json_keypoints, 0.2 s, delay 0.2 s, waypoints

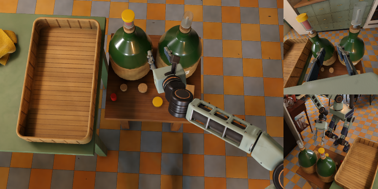R 656 306 338, 73 40 -56, 49 -87 1, 48. Camera 169 233 1432, 28 8 -96, 27 -96 0
{"arm": {"points": [569.1, 258.8, 405.3, 639.7, 336.0, 337.3, 672.7, 276.6, 338.1]}}

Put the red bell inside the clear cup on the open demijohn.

{"arm": {"points": [534.6, 295.9, 332.9, 593.1, 383.2, 265.6, 634.5, 329.2, 266.0]}}
